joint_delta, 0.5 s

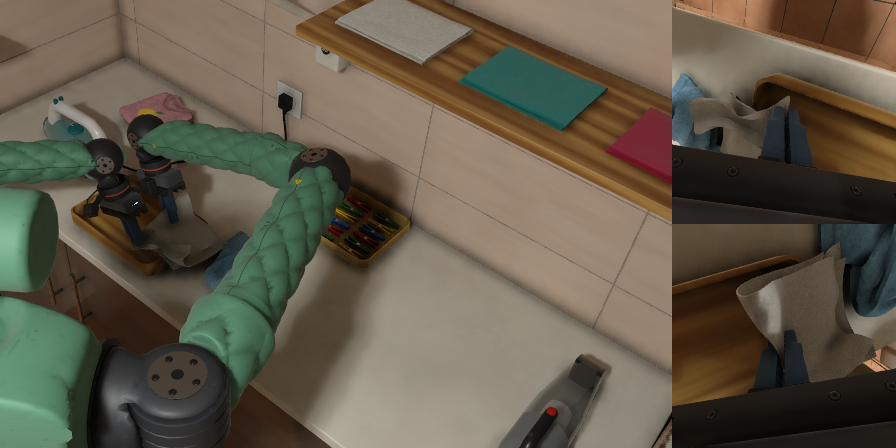R joints 90 20 -107 80 -83 93 95, 825 -50 74, -26 -26 -93, -54 -76 36, 4. L joints 80 34 -93 99 97 -70 27, 740 9 74, -18 -32 -93, 54 76 -36, 2. Torso joints 786. Base. Camera -510 -412 1340, 73 -1 -68, 6 -99 8

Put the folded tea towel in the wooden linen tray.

R486445495424499515478502 L482518511467520496443502 B500500500
